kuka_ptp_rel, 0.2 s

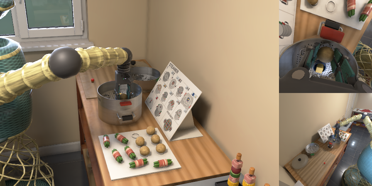R joints 125 32 60 107 -64 -73 -37, 694 -68 156, 0 1 -100, -98 -17 0, 45. Torso joints 579. Base. Camera 599 -1535 927, 11 88 -45, 99 -11 3

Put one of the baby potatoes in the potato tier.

PTP_REL {A1 -0.48, A2 0.01, A3 -0.26, A4 0.12, A5 -0.46, A6 0.50, A7 0.11}
GRIP(43.6)
